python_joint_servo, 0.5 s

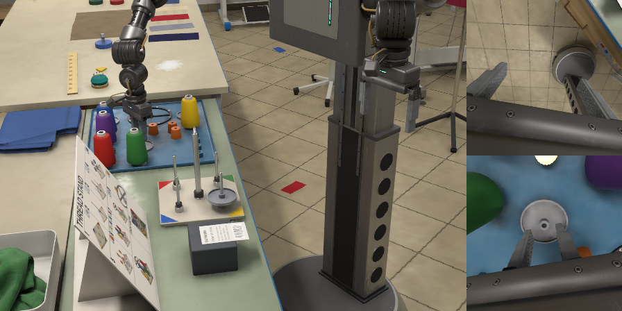R joints 78 54 -122 89 -49 -6 -57, 452 -459 53, 0 0 -100, 3 -100 0, 36. L joints -14 124 12 125 -66 24 138, 367 478 411, 0 0 -100, 0 -100 0, 110. Torso joints 894. Base. Camera 1359 1268 984, -53 -71 -47, -79 61 -3
right.servo_j([1.365, 0.948, -2.121, 1.553, -0.852, -0.110, -1.003])
right.gripper.move(0.036)
left.servo_j([-0.239, 2.171, 0.203, 2.181, -1.151, 0.423, 2.407])
left.gripper.move(0.110)
torso.move(0.894)
base.move(0.000, 0.000, 0.000)

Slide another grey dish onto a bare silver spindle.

right.servo_j([1.307, 0.917, -2.120, 1.490, -0.802, -0.107, -1.024])
left.servo_j([-0.237, 2.171, 0.203, 2.182, -1.152, 0.422, 2.408])
